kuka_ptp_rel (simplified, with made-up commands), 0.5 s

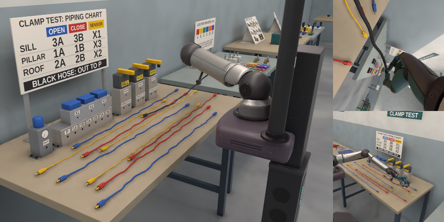R joints 22 80 -61 61 -2 -3 -8, 492 -664 154, -36 -84 -40, 92 -39 0, 2, tips 18 34 107, 18 59 108, 6 45 63, -10 43 55, -22 42 51. Torso joints 742. Base. Camera -234 1180 671, 46 -81 -37, -87 -50 2

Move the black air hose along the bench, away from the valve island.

PTP_REL {A1 9.50, A2 -3.16, A3 14.74, A4 1.44, A5 -2.58, A6 -0.25, A7 -0.64}
GRIP(0.0)
